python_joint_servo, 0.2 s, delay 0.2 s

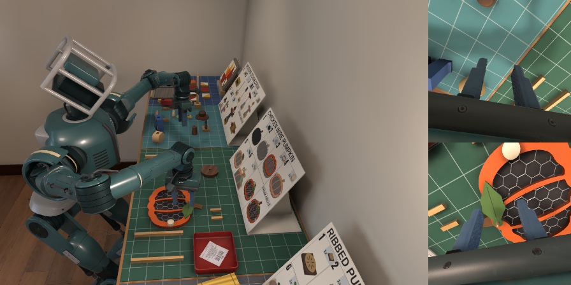R joints 116 31 -108 100 -69 82 -29, 448 -111 63, 1 0 -100, -100 -5 -1, 49. L joints 118 83 -92 124 -71 109 -99, 314 349 110, -1 -1 -100, 59 -81 0, 36. Torso joints 254. Base. Camera 683 -907 863, -14 82 -55, 98 19 4
right.servo_j([2.022, 0.540, -1.883, 1.749, -1.209, 1.438, -0.501])
right.gripper.move(0.049)
left.servo_j([2.053, 1.448, -1.599, 2.170, -1.244, 1.905, -1.732])
left.gripper.move(0.036)
torso.move(0.254)
base.move(0.000, 0.000, 0.000)

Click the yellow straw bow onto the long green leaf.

right.servo_j([2.148, 0.760, -1.867, 2.015, -1.156, 1.502, -0.447])
left.servo_j([2.037, 1.591, -1.590, 2.126, -1.325, 1.958, -1.382])
torso.move(0.256)
